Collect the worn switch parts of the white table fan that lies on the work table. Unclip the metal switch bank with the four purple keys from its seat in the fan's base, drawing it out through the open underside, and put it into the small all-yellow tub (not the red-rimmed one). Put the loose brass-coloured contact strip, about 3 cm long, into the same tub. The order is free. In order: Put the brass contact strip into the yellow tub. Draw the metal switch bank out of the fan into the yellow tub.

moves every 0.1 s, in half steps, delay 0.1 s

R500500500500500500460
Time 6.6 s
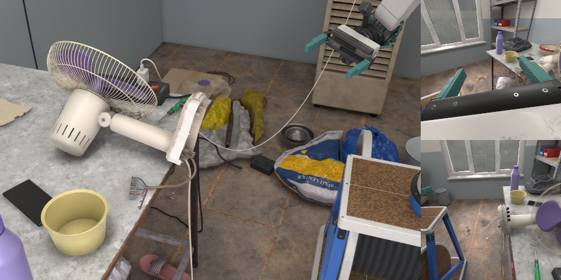C535 R569621502428507431431480570110

R493504505500500498460
R480512516503502494460
R463526530505504490468
R445538543508506485500
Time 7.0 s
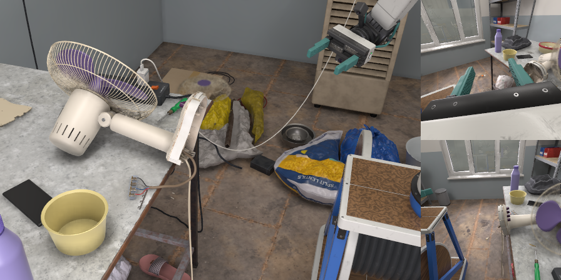C535 R566623505428510432431481570070

R428548555508510481500
R419554564508514479500
R414558567510516477500
R413556567510516479500
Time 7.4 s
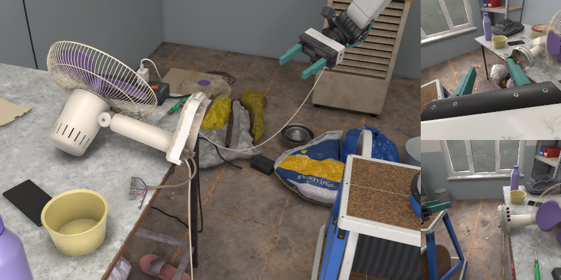C535 R549634517426525438434487574064

R412556569508520479500
R412558569508522479500
R413556567508522481500
R413556567508524483500
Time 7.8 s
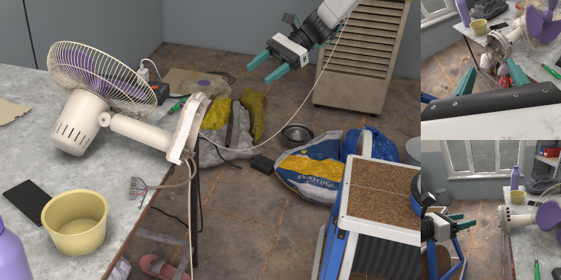C535 R530647532423540450443492582064

R411558563508526483500
R408558557506528483500
R405560544504528482500
R402562532502530482500
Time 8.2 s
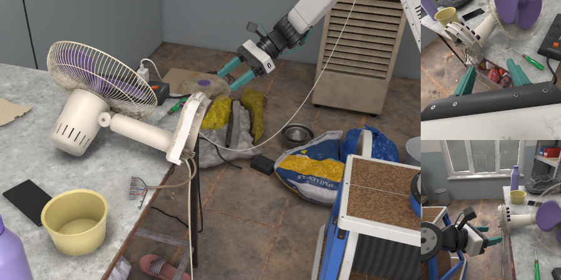C535 R510660545422553467458495591064

R400562516502532480500
R399560501502534480500
R400560494500532484500
R407558488499526488500
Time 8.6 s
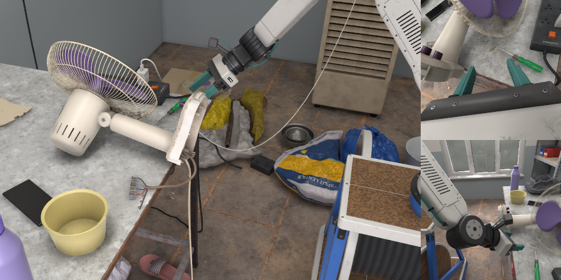C535 R487674548425564485480499598064

R417556489501520492500
R427554490500512496500
R444546494500506498500
R462532496
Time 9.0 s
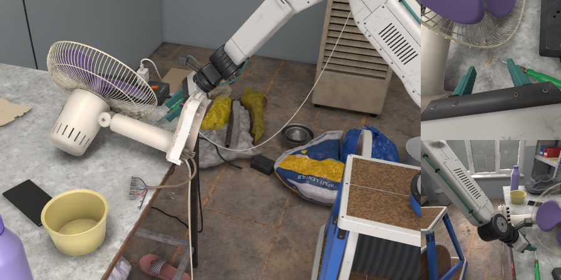C535 R469686545427568493492501600064

R480518498
hold
hold
hold
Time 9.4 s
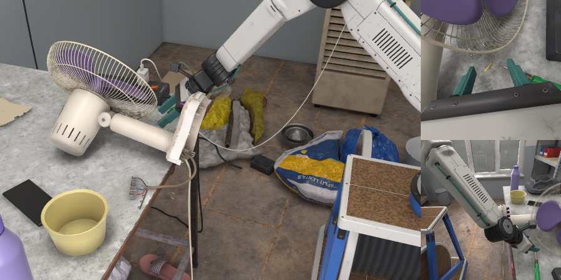C535 R466690545427568494492500600064

R500500500
R496500500500500500460
R484504500500500500460
R472508499500500500460
R468514499500500500463
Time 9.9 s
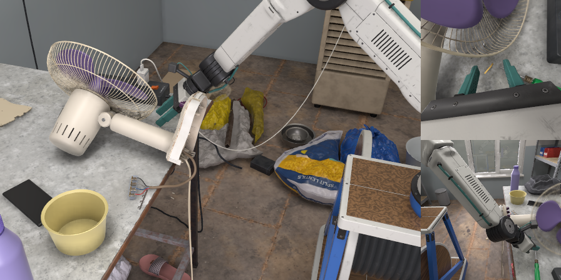C535 R463690545427568494492500600035

R474518497
R484520498
R492518501
hold
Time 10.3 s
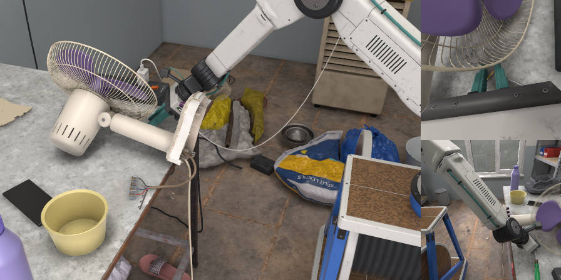C535 R458694545427568494492500600013

R500502500
hold
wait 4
R500502500
R500506500
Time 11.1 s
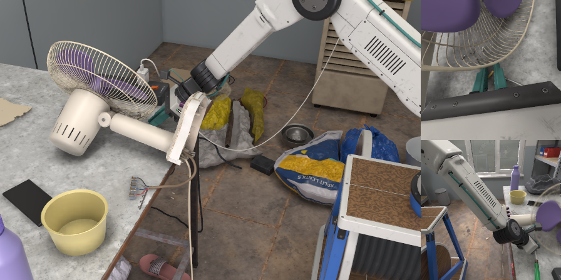C535 R458695545427568494492500600013

R500508500
R502508500
R502510500
R500500500
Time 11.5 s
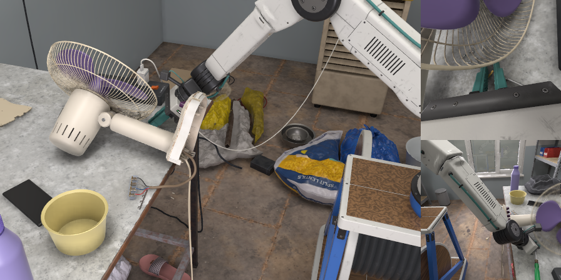C535 R458696545427568494492500600013

hold
hold
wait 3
R502500500500500500497
hold
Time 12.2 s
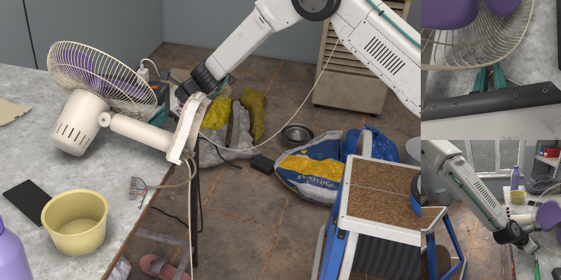C535 R458696545427568494492500600013

hold
R500500500500500500497
hold
hold
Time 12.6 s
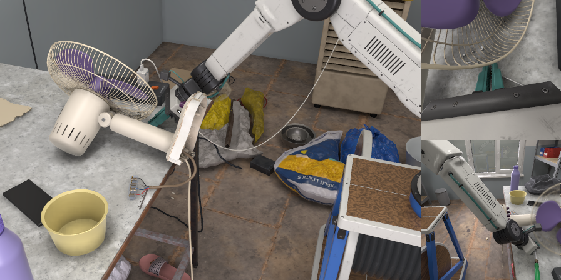C535 R458696545427568494492500600006

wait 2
R506484501
R516468500
R540456502
R562448504
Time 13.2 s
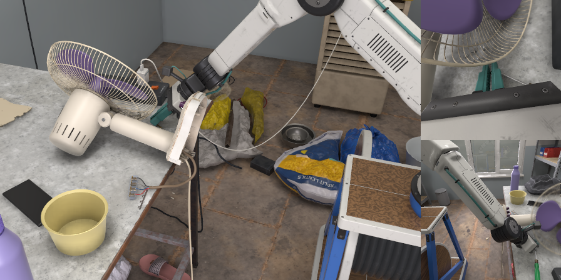C535 R461692545427568494492500600006

R568432501498500500500
R561418492496500500500
R538402484494500501500
R509392471492500501500
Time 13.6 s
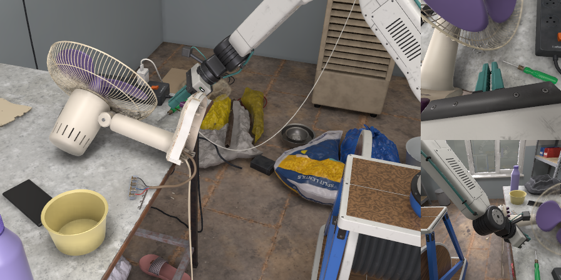C535 R475675544427568494493502600006

R492392457490500499500
R484398442490500497500
R478412425493498493500
R471430411495494491500
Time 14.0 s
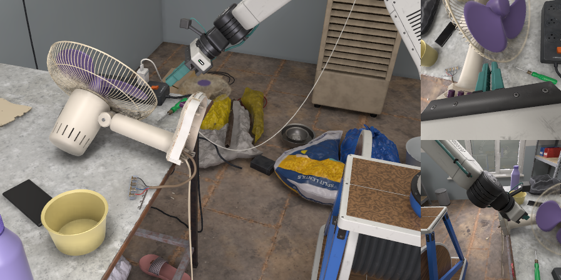C535 R473652533427568489493508599006

R466458400497492492500
R463480394497492492500
R459496389499490492500
R457506389501488490500
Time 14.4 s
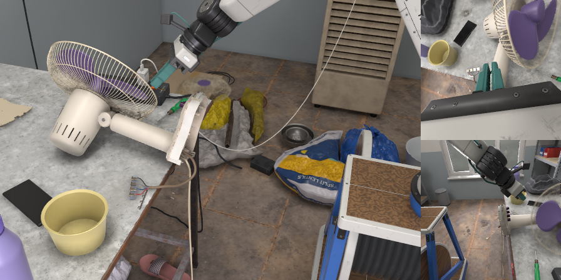C535 R465644510433572484488511599006

R455516391501488490500
R453522393501488490500
R451526394503488492500
R451530396505488492500
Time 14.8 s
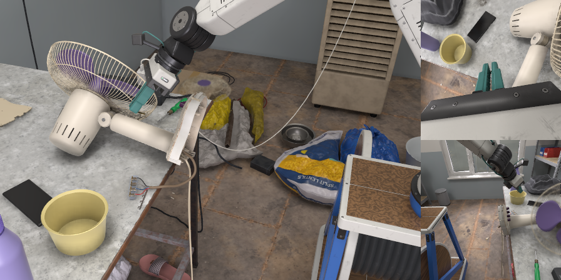C535 R455648486441578479480511597006

R450534398505488492500
R448536400505488494500
R446538404507490495500
R446540406507490495500
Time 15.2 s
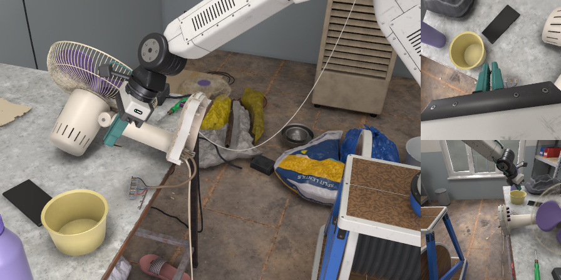C535 R443656463447582478472508596006

R444544406506490497500
R445544408508490499500
R448542416508490501500
R455536431506492501500
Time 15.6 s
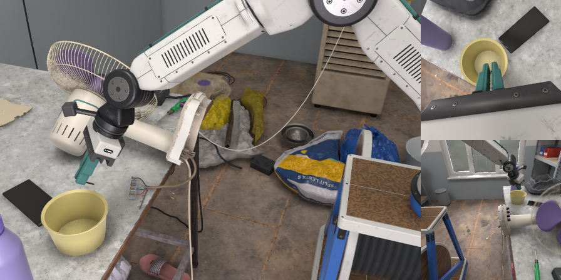C535 R431666442451584479465503594006

R467526450504496500500
R481516468502498502500
R492506485502498502500
hold
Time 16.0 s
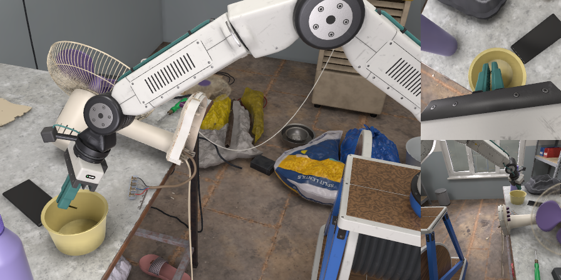C535 R425671433451585480462500592006

R500500500
hold
R500502500
R496516500500500496500
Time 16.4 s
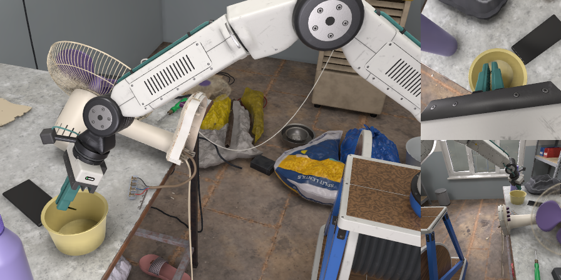C535 R425671432451585480462500592006

R490536499503500490500
R488558499505500486500
R488572501508500485500
R490572501505500486500
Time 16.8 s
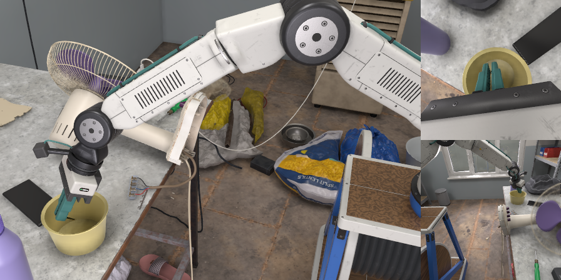C535 R423681432458589483461500592006

R496562500505500490500
R500548500503500492500
R502536500503500494500
R500520502
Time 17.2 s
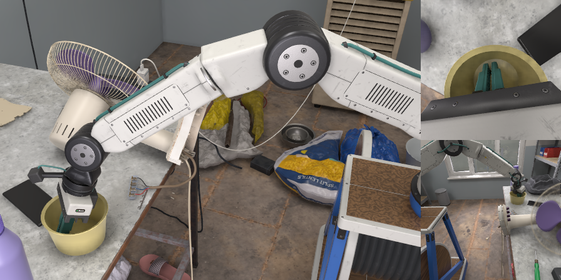C535 R422694432465592485461500592006

hold
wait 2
R502500500500500500512
hold
hold
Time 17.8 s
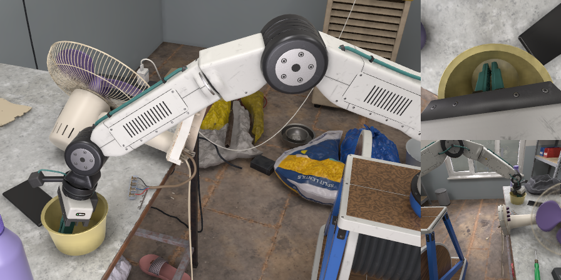C535 R422696432465593486461499592006

hold
hold
hold
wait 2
R498480500498500502505
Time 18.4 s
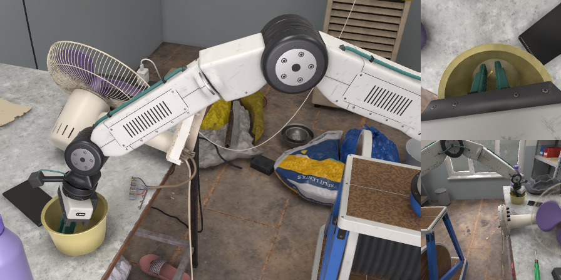C535 R422696432465593486461499592018

R498458500497500506500
R502428502497500512500
R510406503494500517500
R531398515499500524500
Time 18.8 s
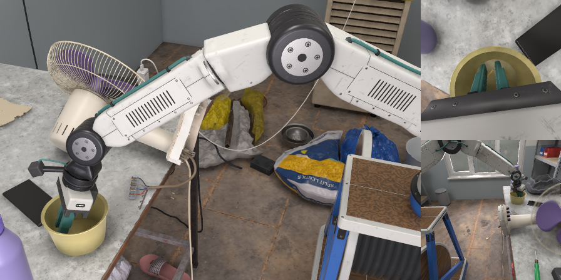C535 R422687432461591484461499592023

R553408528507500527500
R578434544519500528500
R598466559529500529500
R606482561535498530500
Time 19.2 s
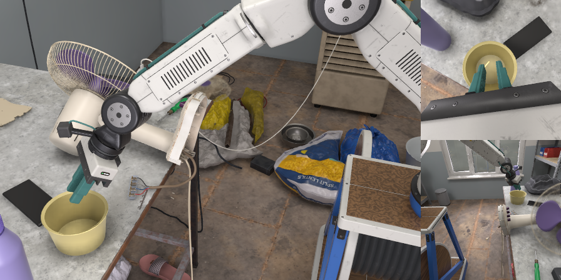C535 R433668439443582489463486592023

R606486563537496528500
R606490563535494528500
R608496568533494530500
R606498565531494529500
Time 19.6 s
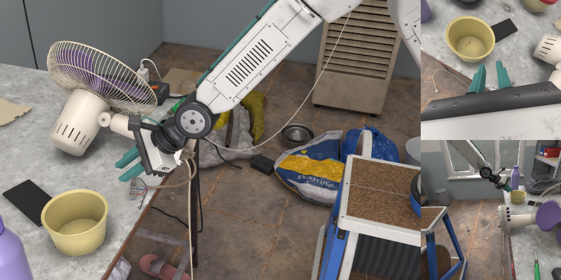C535 R457664453426567507467454583023

R604500565529494527500
R599504569527496527500
R595508572525498527500
R586510579525500527500
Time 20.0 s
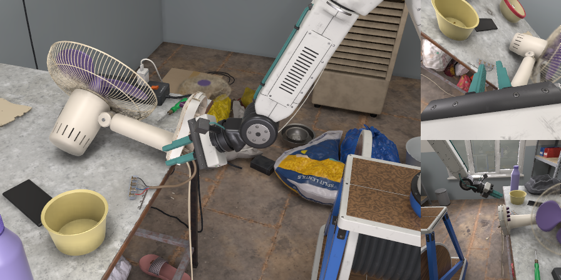C535 R480663467413546516476431568023

R573510586523502529500
R562512595521506532500
R558510601519508534500
R551508604518508536500
